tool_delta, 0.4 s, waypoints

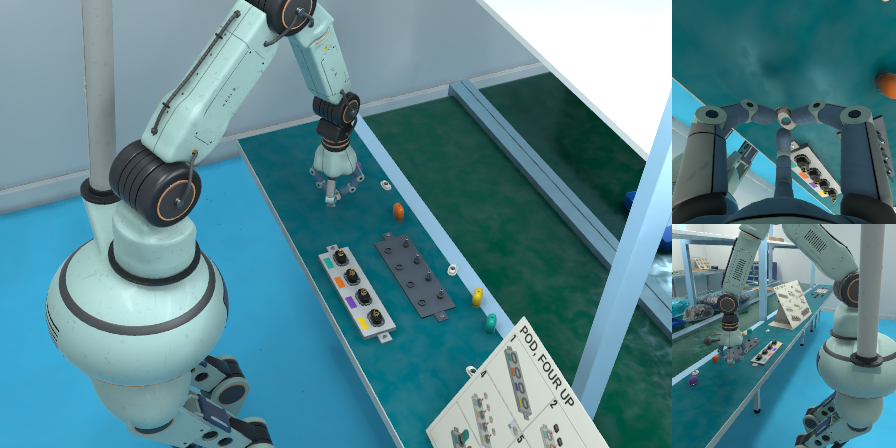R 14 1289 1454, 0 100 1, 76 1 -65, 21, tips 0 -19 132, 16 9 132, -16 9 132. Base. Camera 1348, 1 69 73, 100 -1 0

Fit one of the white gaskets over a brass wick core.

R418580500500499491498t500501500i499499499m501499499 B500500500
